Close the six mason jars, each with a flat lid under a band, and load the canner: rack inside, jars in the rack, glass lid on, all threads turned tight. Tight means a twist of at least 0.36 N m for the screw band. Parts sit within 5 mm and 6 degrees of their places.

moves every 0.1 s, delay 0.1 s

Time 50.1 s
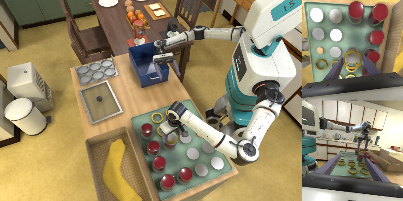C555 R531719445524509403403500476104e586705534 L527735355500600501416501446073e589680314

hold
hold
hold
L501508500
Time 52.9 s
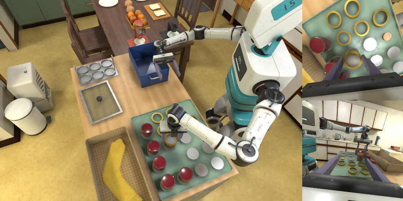C555 R531719446524508403403500476104e586704534 L528744355500600500600500492073e590681313

L500504499500554500500
L500504499500554500500
L500504499500550500500
L500504499500531500500
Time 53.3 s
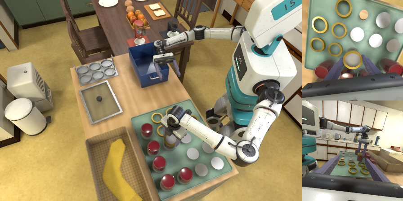C555 R532719446524508403403500476104e586704534 L528744355500600500562500422073e590681313

L500504500500511500500
hold
hold
L500494500500489500500
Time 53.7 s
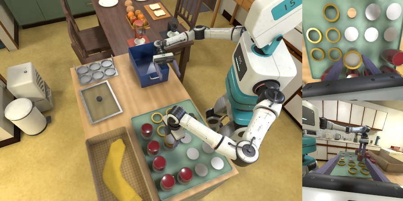C555 R532719446524508403403500476104e586704534 L528744355500600500547500412073e590682313

L501482502500476500500
L502467509500463501500
L505460517500454500500e492484507
L506462527500450500500
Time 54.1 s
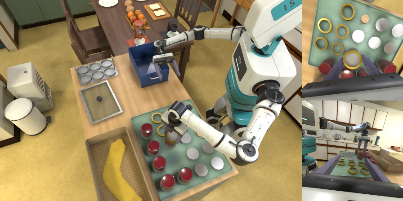C555 R531719445524509403403500476104e586704534 L529735358500600500579500439073e589680314

L507469535500449500500
L509478541500448500500
L510486544501448500500
L509489545501448501500e483490519
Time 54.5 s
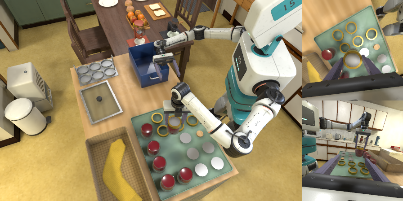C555 R531719445524509403403500476104e586704534 L532723373500600499599500512073e583674319

L508490546501448500500e482489522
L507490546500448500500e480489527
L506491546500448500500e480490530
L504490546500447500500e482489531
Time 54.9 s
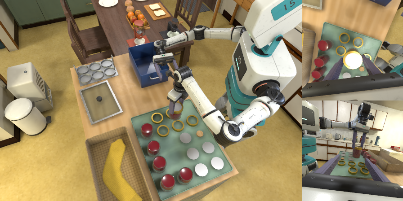C555 R531719445524509403403500476104e586704534 L536720394500600499561500579073e575670330

L503490546501447500500e484488532
L501490546501448501500e485487535
L500491547500448500500e487487537
L498491547500448500500
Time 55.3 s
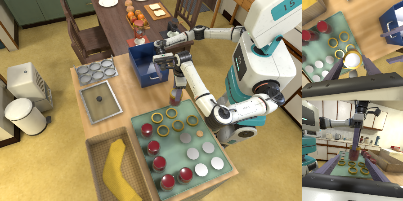C555 R531719445524509403403500476104e586704534 L537716414500600500486500599073e567665344

L495490546500448501500
L492490545500448501500
L490490545501448500500
L489491544501449500500
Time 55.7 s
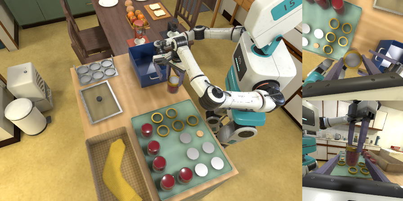C555 R531719445524509403403500476104e586704534 L534712434500600500420501560073e563659364

L489491541500453501500
L492493532500463501500
L495495521500475501500
L497496510501487501500
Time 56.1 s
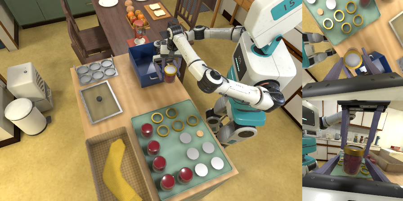C555 R531719446524508403403500476104e586704534 L530709450500600500400500500073e564656383

R500500499500500500460
R500500500500500500460 L500498500500499500500
R501500500500500500460 L500499500
hold
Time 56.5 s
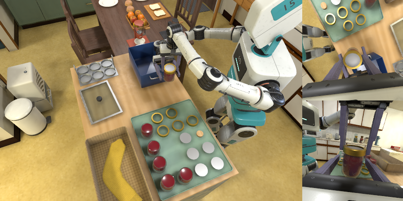C555 R531719445524509403403500476104e586704534 L530709452500600500400500493073e564655386

R500500500500500500466
hold
hold
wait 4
L500499500500523500500
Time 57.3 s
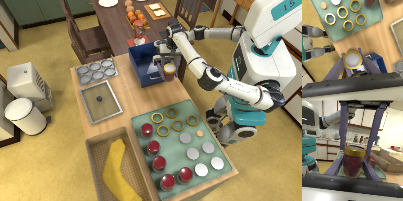C555 R531719445524509403403500476071e586704534 L530709452500600500400500493073e564655387

L500499500500546500500
L500499500500553500500
L500499500500553500500
L500499500500553500500
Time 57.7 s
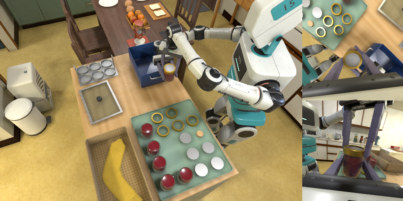C555 R531719445524509403403500476071e586704534 L530709452500600500407500536073e564657387

R501500500500500500500 L500499500500553500500
L500499500500554500500
L500499500500554500500
L500499500500553500500
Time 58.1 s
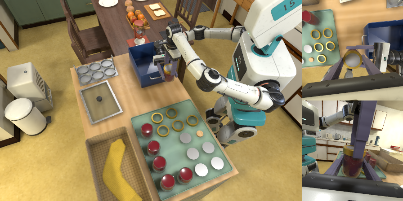C555 R531719445524508403403500476071e586704534 L529709452500600500471500596073e564658387

L500499500500553500500
L500499500500554500500
L500499500500554500500
L500499500500553500500
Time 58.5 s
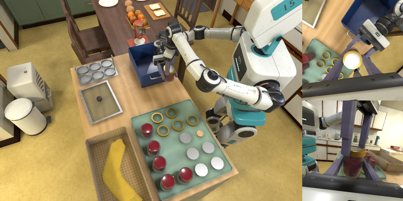C555 R531719445524508403403500476071e586704534 L529709452500600500550500587073e563659388

L501499500500553500500
L501499500500554500500
L500499500500554500500
L500499500500553500500
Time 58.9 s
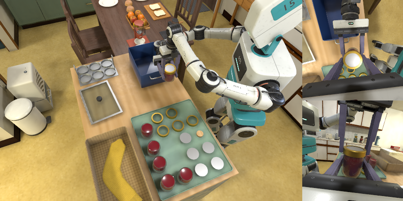C555 R531719445524508403403500476071e586704534 L530710452500600500597500523073e563661387

L500499500500553500500
L501499500500554500500
L501499500500554500500
L500499500500553500500
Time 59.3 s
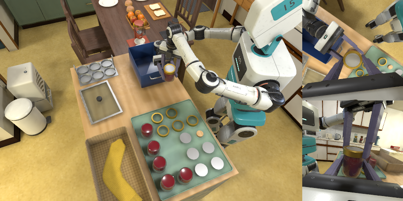C555 R531719446524508403403500476071e586704534 L530710452500600500584500445073e563662387

L500499500500553500500
L501499500500554500500e501496499
R501499500500499500500 L501498500500491500500e500500500
hold
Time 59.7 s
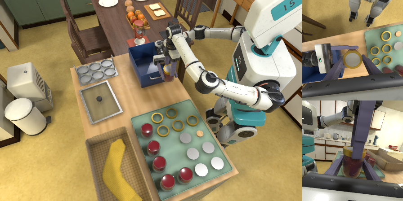C555 R531720445521509403402500479071e587705536 L530710452501600500521500402074e563662388

L498500499500481500490
hold
hold
L500500500500506500500
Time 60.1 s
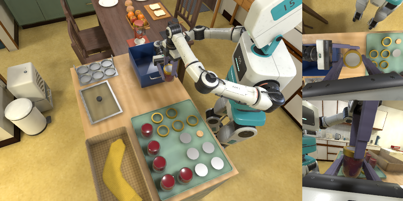C555 R531720445524509403403500476071e586704534 L529710452500600500546500411073e563662388

L500500500500513500500
R501499501 L502500501500518500500
L502500501500521500500
L501500499500521500500e501496497
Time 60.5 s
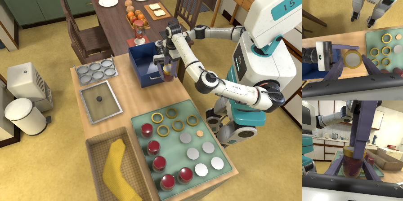C555 R530720445519509402402500480071e588705536 L529710452500600500535500406074e563662388

L501500499500518500500e502492496
L501500499500511500500
hold
hold
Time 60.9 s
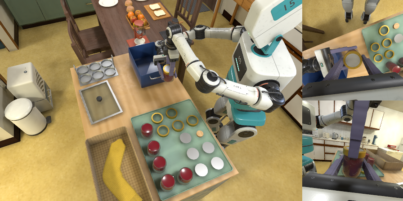C555 R530720445519509402402500481071e588705536 L530710452500600500515500401073e563660387

R503498500499496500534
L501501498
L503505488
L506511475500501500500
L509516461500485500500
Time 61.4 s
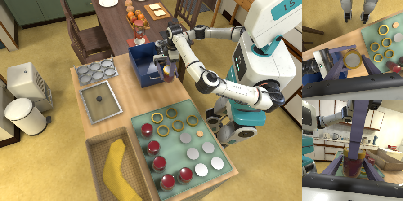C555 R531719445521508403402500479092e587705536 L530711450500600500512500401073e562661384

L514521451500471500500
L520522451500467499500
L526521457500466499500
L536524467500465499500
